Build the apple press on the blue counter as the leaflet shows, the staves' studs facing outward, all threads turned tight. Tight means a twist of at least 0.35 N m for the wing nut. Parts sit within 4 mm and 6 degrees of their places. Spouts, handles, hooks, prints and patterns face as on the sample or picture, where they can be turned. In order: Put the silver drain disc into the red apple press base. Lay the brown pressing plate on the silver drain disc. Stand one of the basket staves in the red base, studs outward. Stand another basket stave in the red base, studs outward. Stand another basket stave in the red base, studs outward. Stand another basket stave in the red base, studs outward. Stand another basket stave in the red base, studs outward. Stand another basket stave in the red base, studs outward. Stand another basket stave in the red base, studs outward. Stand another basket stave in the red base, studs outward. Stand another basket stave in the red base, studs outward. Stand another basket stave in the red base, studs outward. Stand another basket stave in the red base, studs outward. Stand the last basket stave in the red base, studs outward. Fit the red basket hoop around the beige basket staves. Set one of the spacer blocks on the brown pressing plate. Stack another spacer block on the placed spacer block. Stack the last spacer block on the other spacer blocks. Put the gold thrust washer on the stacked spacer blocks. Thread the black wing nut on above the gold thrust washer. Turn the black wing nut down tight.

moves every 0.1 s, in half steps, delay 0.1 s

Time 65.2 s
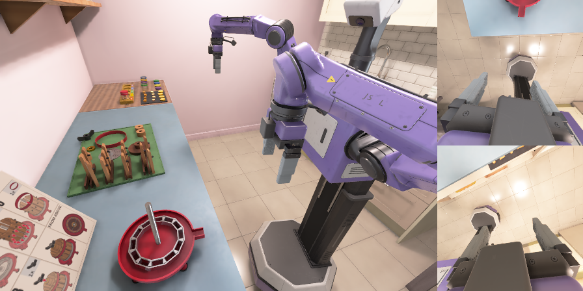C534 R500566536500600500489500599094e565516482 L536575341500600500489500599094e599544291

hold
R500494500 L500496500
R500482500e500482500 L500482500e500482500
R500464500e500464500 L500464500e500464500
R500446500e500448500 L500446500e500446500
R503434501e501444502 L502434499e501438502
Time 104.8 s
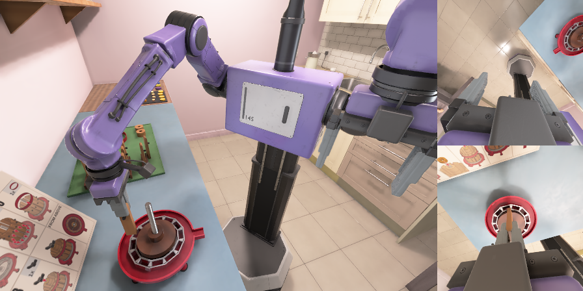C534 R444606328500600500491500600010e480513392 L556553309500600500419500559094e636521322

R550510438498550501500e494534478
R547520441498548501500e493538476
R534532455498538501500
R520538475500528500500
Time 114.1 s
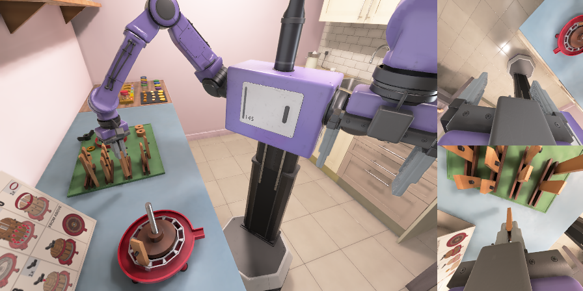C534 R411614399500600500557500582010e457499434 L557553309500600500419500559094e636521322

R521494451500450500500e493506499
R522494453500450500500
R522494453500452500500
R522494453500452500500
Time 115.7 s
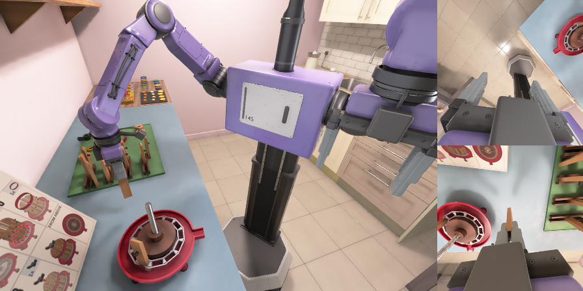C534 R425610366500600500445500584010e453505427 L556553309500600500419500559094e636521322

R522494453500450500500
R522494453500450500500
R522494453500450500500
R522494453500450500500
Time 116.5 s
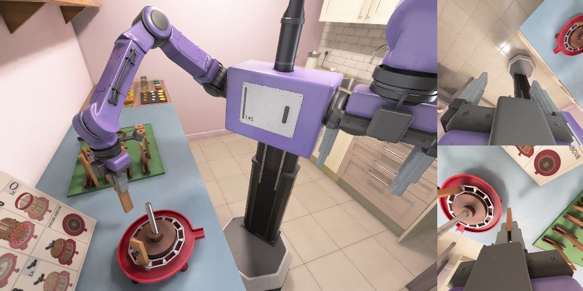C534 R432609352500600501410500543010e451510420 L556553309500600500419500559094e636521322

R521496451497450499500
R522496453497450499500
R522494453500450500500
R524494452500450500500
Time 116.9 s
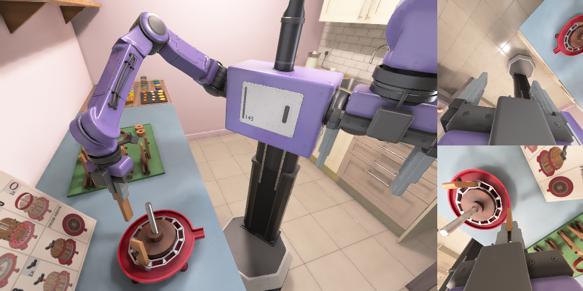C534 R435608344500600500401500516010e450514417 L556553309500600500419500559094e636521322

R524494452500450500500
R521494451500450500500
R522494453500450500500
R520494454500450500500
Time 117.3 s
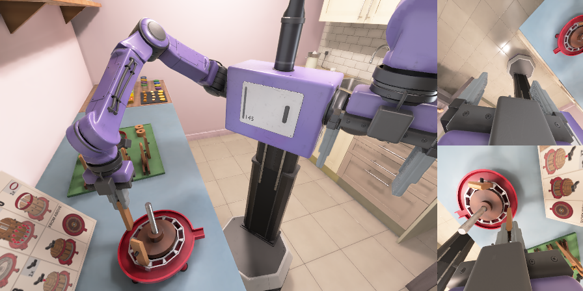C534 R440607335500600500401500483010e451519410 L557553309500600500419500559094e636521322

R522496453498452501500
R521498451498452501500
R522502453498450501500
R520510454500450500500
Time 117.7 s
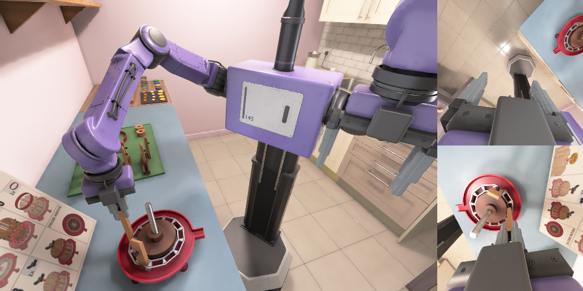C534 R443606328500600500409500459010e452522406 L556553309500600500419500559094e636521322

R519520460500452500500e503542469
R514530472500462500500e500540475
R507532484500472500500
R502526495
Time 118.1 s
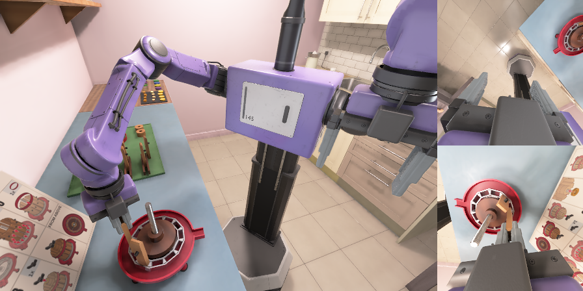C534 R446609321500600500423500436010e453528400 L557553309500600500419500559094e636521322

hold
hold
hold
R500504500
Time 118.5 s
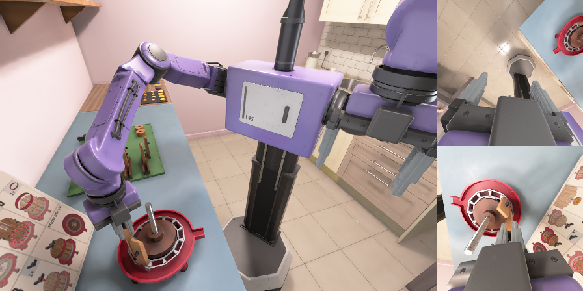C534 R446612320500600500427500431010e453530399 L556553309500600500419500559094e636521322

R499510498497498499500
R499518498
R497522499
R500526500500500500500
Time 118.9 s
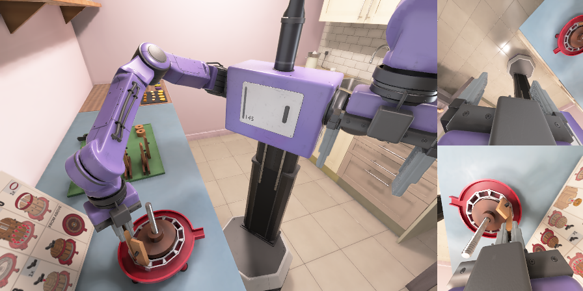C534 R446614320500600499428500431010e452531399 L556553309500600500419500559094e636521322

R501528502
R500526500
R500520500
hold
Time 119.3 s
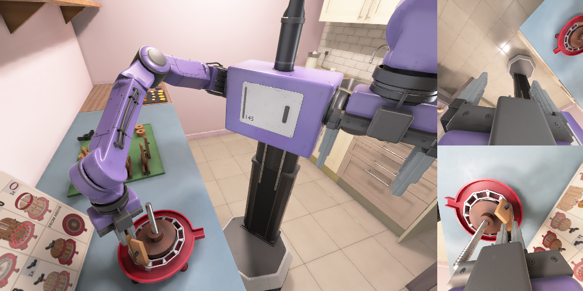C534 R446618320500600500428500431010e452533398 L556553309500600500419500559094e636521322

hold
hold
R500500500500500500515
hold
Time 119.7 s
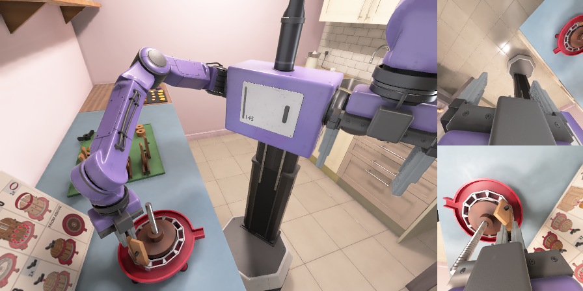C534 R446619320500600499428500431026e452533398 L557553309500600500419500559094e636521322

hold
hold
hold
hold
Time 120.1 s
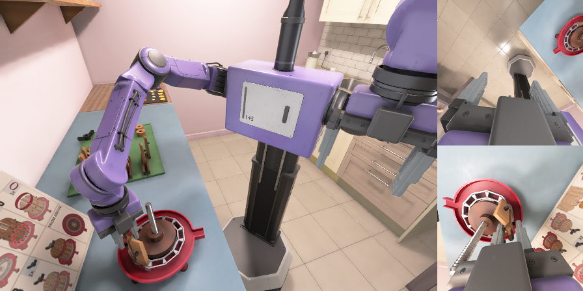C534 R446619320500600500428500431025e452534398 L556553309500600500419500559094e636521322

hold
R500472500
R497446504
R482424526500504500500
R466428554500508500505
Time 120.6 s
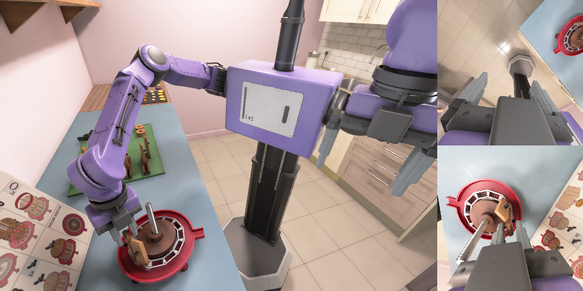C534 R445613320500600499428500431025e452530400 L556553309500600500419500559094e636521322

R444450584500512500500
R429474602500512500500e451466592
R421494611502514499500e449478600
R420502614502514499500e451488601
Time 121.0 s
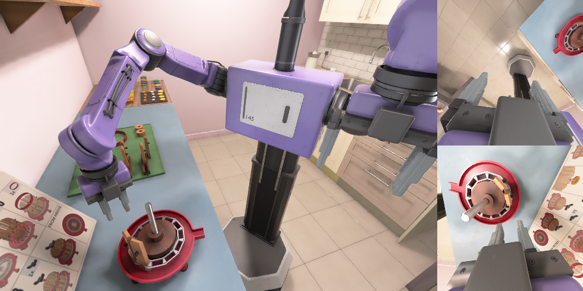C534 R435606335500600499423499436030e445523414 L557553309500600500419500559094e636521322

R421504616502514499500
R421504616502514499500
R421504616502514499500
R421504616502514499500
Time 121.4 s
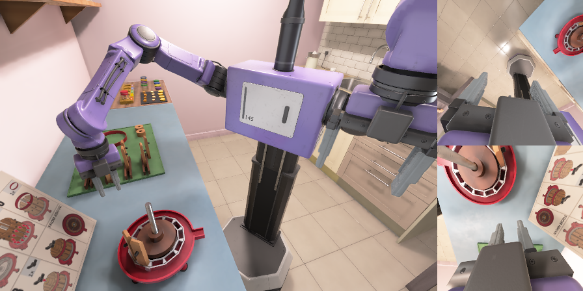C534 R424607352500600499419500441030e440521427 L556553309500600500419500559094e636521322

R421506616503514501500e478512600
R419504617503514501500
R421504616501514502500
R421504616500514500500
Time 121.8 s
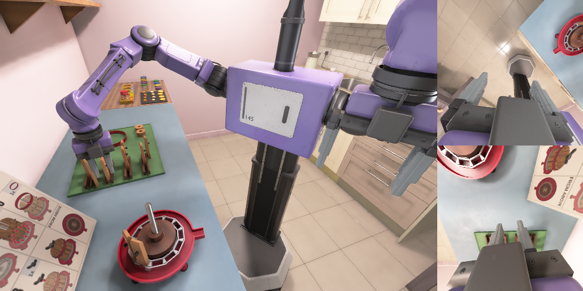C534 R409607373500600500414500449030e436524448 L556553309500600500419500559094e636521322

R421504616500514500500e494530591
R421506616502514499500e496536587
R421508616503514501500e499540579
R422514610503514501500e501542571
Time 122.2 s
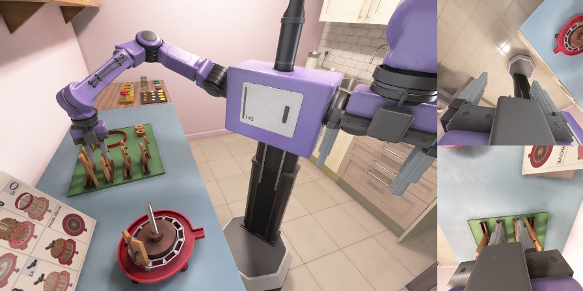C534 R398608390500600499411500455030e435527459 L557553309500600500419500559094e636521322

R438526590503512501500
R456534564
R476530534
R487516514501502502500
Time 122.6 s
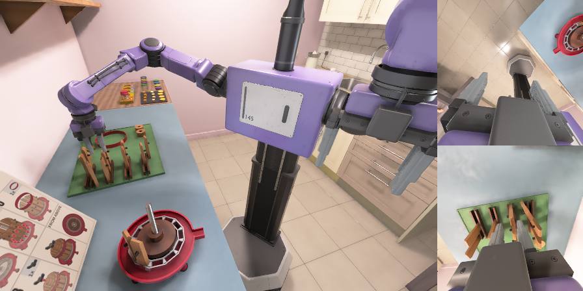C534 R387613405500600500408500461030e435535470 L556553309500600500419500559094e636521322

hold
hold
hold
hold
R501522502500500500495
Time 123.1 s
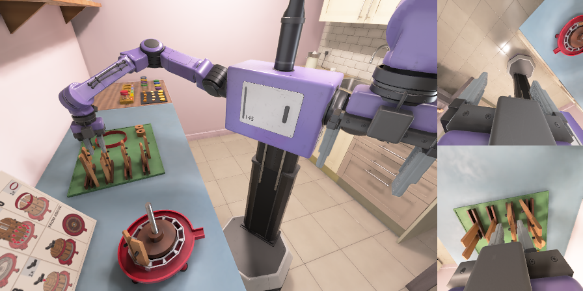C534 R387613405500600500408500461030e435535470 L557553309500600500419500559094e636521322

R501546502
R501568502
R500570500
R500560500
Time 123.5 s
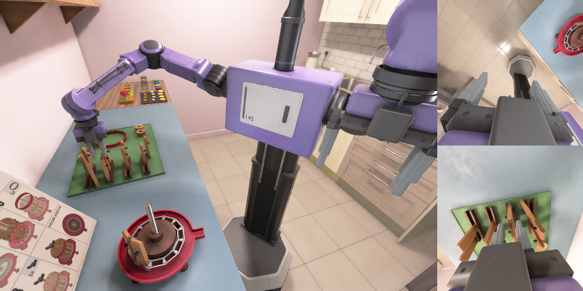C534 R387621405500600500408500461025e434537468 L557553309500600500419500559094e636521322

R500544500
R500526500
R500512500
hold
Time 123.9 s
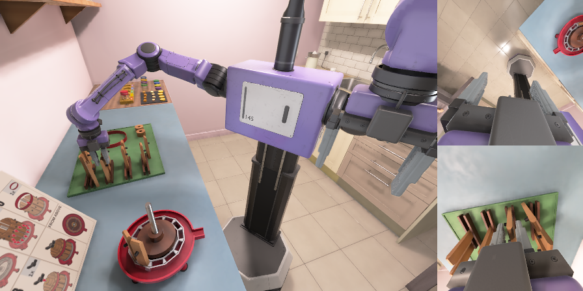C534 R387628405500600500408500461025e433538466 L556553309500600500419500559094e636521322

hold
R500500500500500500475
hold
hold
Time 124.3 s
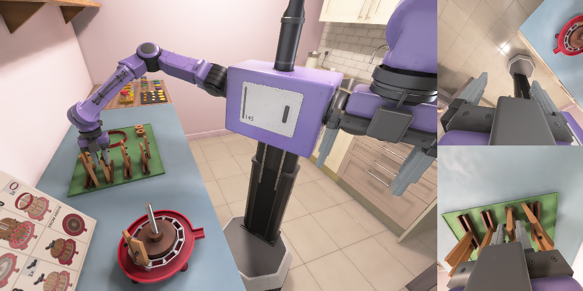C534 R387628405500600500408500461012e433538466 L556553309500600500419500559094e636521322

R500500500
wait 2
R500474500e504498511
R502442499e509490520
R502404499e513484527
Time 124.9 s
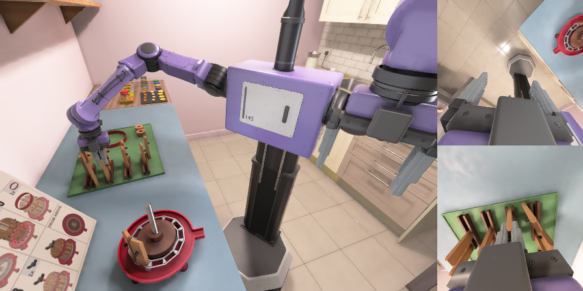C534 R387625405500600500408500461010e433538467 L556553309500600500419500559094e636521322

R505382497500504500500e516472523
R514374488500518500500e516460512
R525380472502532499500e518446495
R544404448502542499500
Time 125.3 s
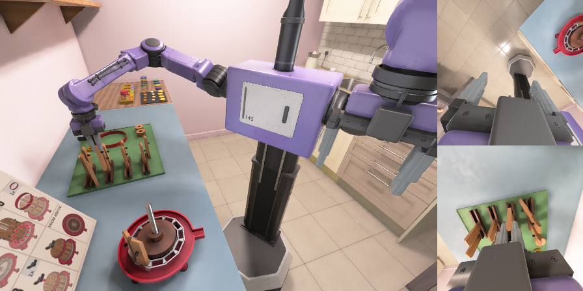C534 R388606404499600500405499469010e436532470 L556553309500600500419500559094e636521322

R562430426502546499500
R574450412500548500500
R580460406500548500500
R580462406499548498500e521440431
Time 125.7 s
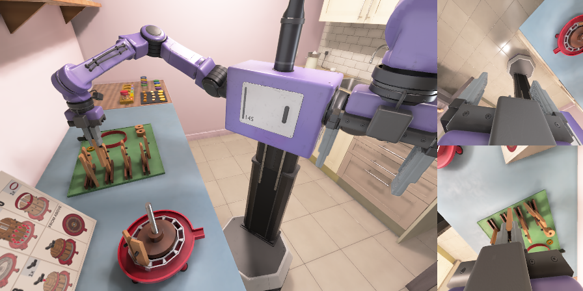C534 R399595391499600501400499495010e439520462 L556553309500600500419500559094e636521322

R580464406499548498500e523446427
R579464405499548498500e527450425
R581466404497548499500e532450422
R581464404498548501500e537452419
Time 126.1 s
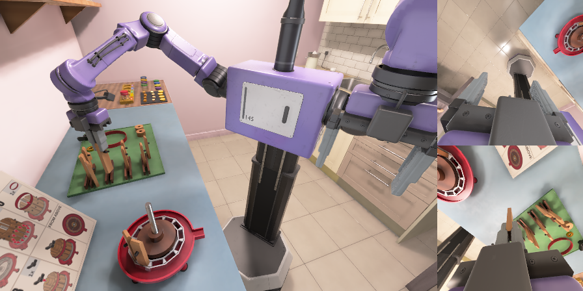C534 R412590375500600501403500523010e444511449 L556553309500600500419500559094e636521322

R581464404498546501500
R579464405500546500500
R579464405499546498500
R580466406499548498500
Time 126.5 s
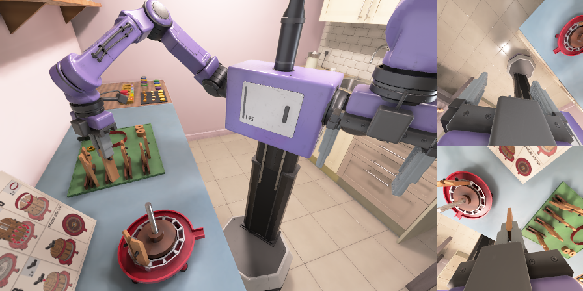C534 R424584361500600501411499545010e449505438 L557553309500600500419500559094e636521322

R579464405497548499500e554480421
R580464406498548501500e554486421
R579464405498548501500
R580464406500548500500
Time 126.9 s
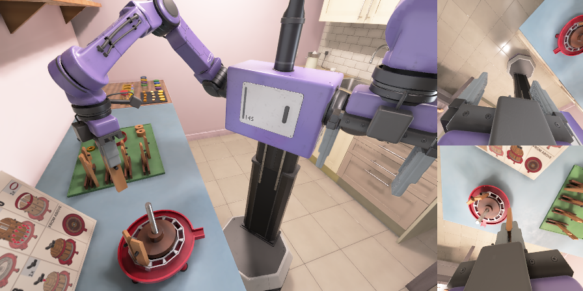C534 R439578343500600500429500570010e461501421 L556553309500600500419500559094e636521322

R580466406499546498500
R579466405499546498500
R579468405498546501500
R579482407498548501500
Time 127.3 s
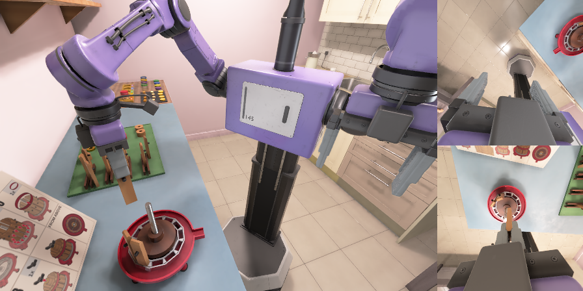C534 R452572327500600501450500587010e471502408 L556553309500600500419500559094e636521322

R574506415498546501500
R554550437499540498500
R531592462499530498500
R510624485500520500500e497536470
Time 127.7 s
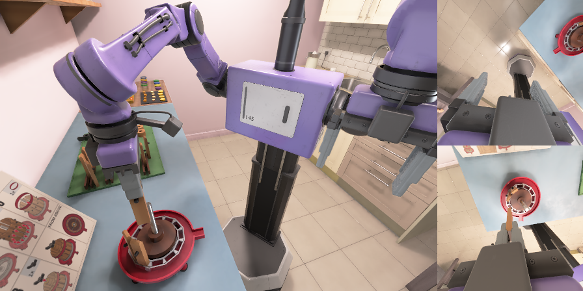C534 R462575316500600500470500595010e478507398 L557553309500600500419500559094e636521322

R501636497
R498638501
R498634501
R499616503
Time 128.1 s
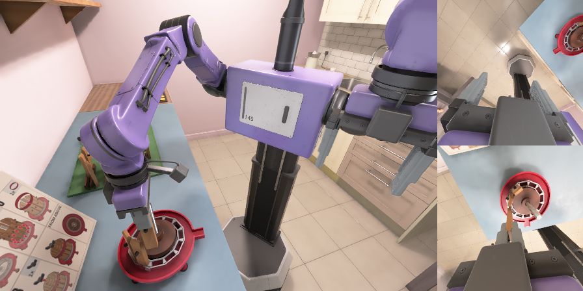C534 R463597315500600501477499597010e478513393 L556553309500600500419500559094e636521322

R498590501
R499554503
hold
R501506502
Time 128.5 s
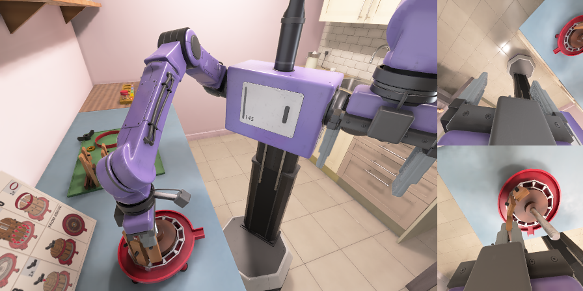C534 R463612315500600501477499597010e477520389 L556553309500600500419500559094e636521322

hold
hold
hold
R497506499
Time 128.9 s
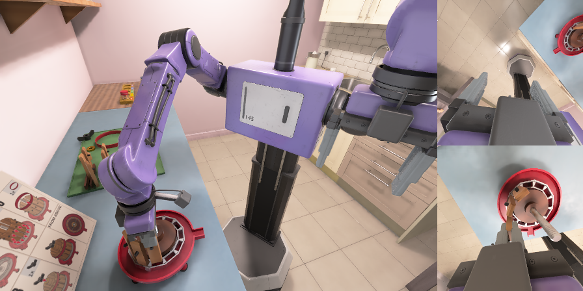C534 R463612315500600500477500597010e477520389 L557553309500600500419500559094e636521322

R497512499499500498500
R497518499
R500522500
R500526500
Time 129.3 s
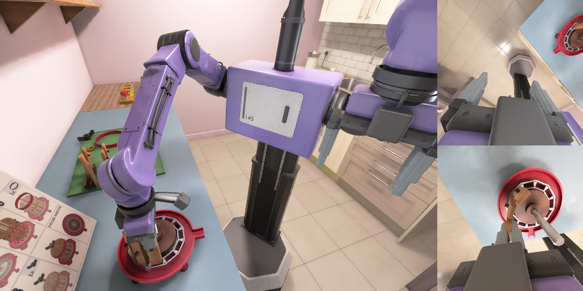C534 R463614315501600500477500597010e476521388 L556553309500600500419500559094e636521322

R501528502
R500524500
R500520500
hold
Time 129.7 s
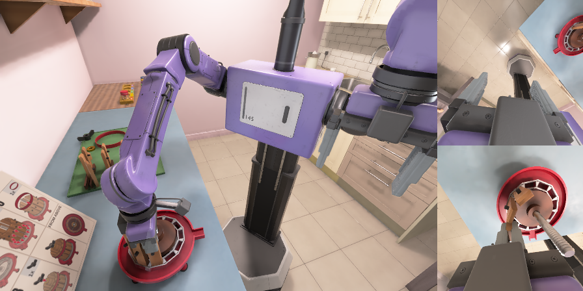C534 R463618315501600500477500597010e476523388 L557553309500600500419500559094e636521322

hold
hold
hold
R500500500500500500515
hold
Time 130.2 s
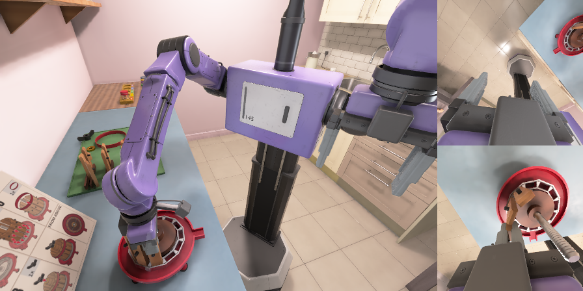C534 R463619315501600500477500597013e476524387 L557553309500600500419500559094e636521322

hold
hold
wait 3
R500474500
R500444500500502500500
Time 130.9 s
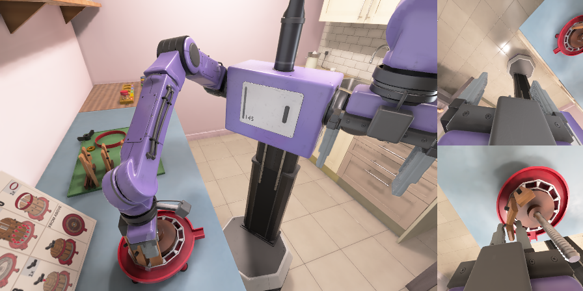C534 R463619315501600500477500597025e476524387 L557553309500600500419500559094e636521322

R497406504500508500500
R493384508500516500500
R479376523500524500500
R462384538500526500515e491438553
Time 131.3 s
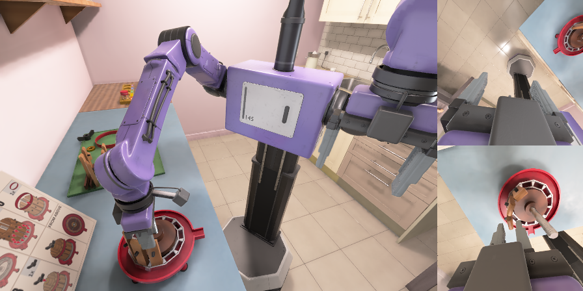C534 R462607315500600500480500598025e477517390 L556553309500600500419500559094e636521322

R439410559500528500500
R421436576502528499500
R409468588502530499500
R405492593502530499500
